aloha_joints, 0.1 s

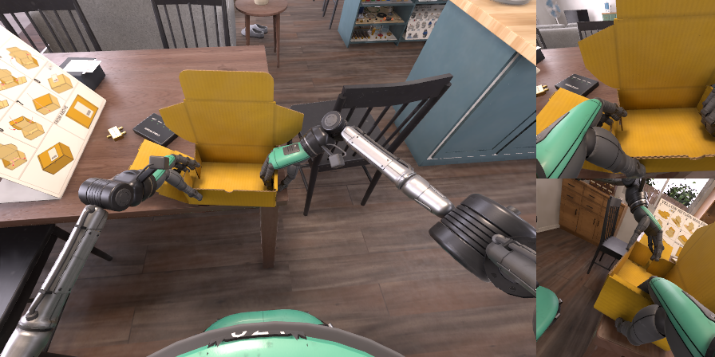R joints 43 24 -46 65 92 -74 -68, 469 -55 772, -22 20 -95, 5 98 19, 6, tips 17 37 123, 20 58 125, 5 58 124, -12 59 121, -28 57 110. L joints -2 25 -9 114 31 -53 37, 471 151 817, 11 -54 -83, -98 -18 -1, 84, tips 15 -1 126, 22 -99 126, 3 -102 125, -13 -98 122, -28 -98 106. Torso joints 280. Base. Head -4 50. Camera 113 -5 1323, 57 -5 -82, -7 -100 1
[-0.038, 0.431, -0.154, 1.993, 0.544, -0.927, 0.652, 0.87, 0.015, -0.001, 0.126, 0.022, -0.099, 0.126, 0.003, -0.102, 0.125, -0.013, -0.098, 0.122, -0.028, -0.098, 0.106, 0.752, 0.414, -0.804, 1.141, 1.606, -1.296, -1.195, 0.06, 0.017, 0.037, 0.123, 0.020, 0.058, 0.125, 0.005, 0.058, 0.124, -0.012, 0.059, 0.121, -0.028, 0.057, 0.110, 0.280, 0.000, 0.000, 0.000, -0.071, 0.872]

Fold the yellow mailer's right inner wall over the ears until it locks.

[-0.034, 0.430, -0.156, 1.987, 0.546, -0.928, 0.652, 0.87, 0.015, 0.001, 0.125, 0.021, -0.101, 0.125, 0.004, -0.100, 0.125, -0.013, -0.098, 0.122, -0.028, -0.099, 0.105, 0.753, 0.406, -0.804, 1.116, 1.611, -1.303, -1.200, 0.01, 0.018, 0.047, 0.120, 0.020, 0.050, 0.123, 0.005, 0.056, 0.123, -0.012, 0.060, 0.121, -0.028, 0.056, 0.109, 0.280, 0.000, 0.000, 0.000, -0.072, 0.871]
